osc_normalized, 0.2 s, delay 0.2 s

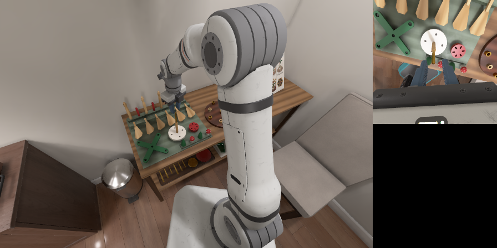R 496 274 240, 1 0 -100, 81 -58 0, 28. Camera -2 159 776, 61 7 -79, 12 -99 0

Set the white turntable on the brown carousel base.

[-0.022, -0.008, -0.097, -0.002, 0.014, 0.014, 0.49]
